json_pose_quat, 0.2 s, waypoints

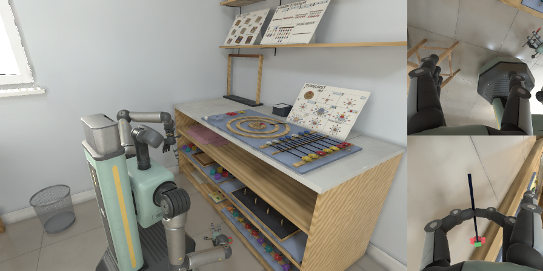R 431 -114 82, 33 63 -70, 53 49 69, 0, tips 0 -11 129, 23 91 139, 0 5 130, -23 91 139. L 410 330 585, 0 0 -100, 0 -100 0, 126, tips 0 76 145, 23 -74 147, 0 -74 147, -23 -74 147. Base. Camera -323 -897 1308, 60 70 -38, 76 -65 -2
{"right": {"position": [0.431, -0.114, 0.082], "rotation": [0.048, 0.328, 0.863, 0.382], "gripper": 0.000, "thumb": [0.000, -0.011, 0.129], "index": [0.023, 0.091, 0.139], "middle": [0.000, 0.005, 0.130], "ring": [-0.023, 0.091, 0.139]}, "left": {"position": [0.410, 0.330, 0.585], "rotation": [0.000, 1.000, 0.000, -0.001], "gripper": 0.126, "thumb": [0.000, 0.076, 0.145], "index": [0.023, -0.074, 0.147], "middle": [0.000, -0.074, 0.147], "ring": [-0.023, -0.074, 0.147]}, "base": [0.000, 0.000, 0.000]}

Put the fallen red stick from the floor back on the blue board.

{"right": {"position": [0.427, -0.115, 0.084], "rotation": [0.045, 0.318, 0.819, 0.476], "thumb": [0.000, -0.008, 0.127], "middle": [0.000, 0.001, 0.128]}}
